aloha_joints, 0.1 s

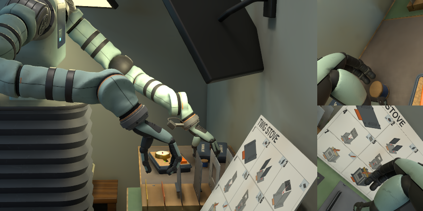R joints -22 69 15 99 84 -56 17, 350 -565 187, 0 0 -100, 100 -9 0, 33, tips 12 17 104, 18 62 105, 3 62 105. L joints 48 7 -59 55 33 -53 58, 529 -25 28, 0 0 -100, -94 34 0, 35, tips 13 -16 104, 18 -63 105, 3 -64 105. Torso joints 357. Camera 286 -1657 568, 6 98 -21, 100 -5 1
[0.831, 0.131, -1.033, 0.952, 0.572, -0.923, 1.019, 0.44, 0.013, -0.016, 0.104, 0.018, -0.063, 0.105, 0.003, -0.064, 0.105, -0.376, 1.205, 0.260, 1.723, 1.469, -0.970, 0.298, 0.41, 0.012, 0.017, 0.104, 0.018, 0.062, 0.105, 0.003, 0.062, 0.105, 0.357]

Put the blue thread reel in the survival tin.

[0.830, 0.123, -1.036, 0.934, 0.564, -0.907, 1.017, 0.44, 0.013, -0.015, 0.104, 0.018, -0.064, 0.105, 0.003, -0.063, 0.105, -0.376, 1.205, 0.260, 1.723, 1.469, -0.970, 0.298, 0.41, 0.012, 0.017, 0.104, 0.018, 0.063, 0.105, 0.003, 0.062, 0.105, 0.357]
